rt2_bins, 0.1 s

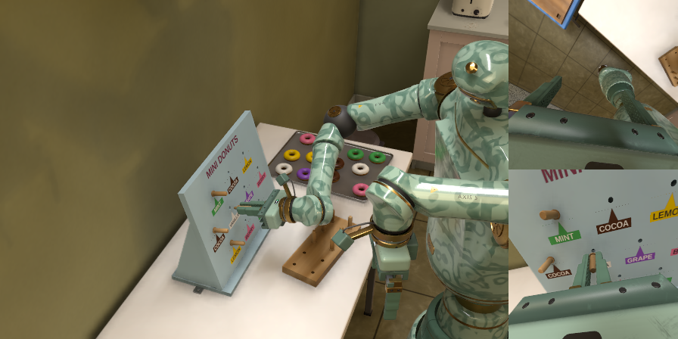R 619 -145 179, 88 -39 -26, -41 -91 0, 11. L 360 386 434, 0 0 -100, 0 -100 0, 110. Base. Camera 567 1164 1279, 1 -80 -60, -100 1 -4

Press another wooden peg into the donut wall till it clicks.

0 131 127 127 128 128 128 254 128 128 128 128 128 128 0 128 128 128
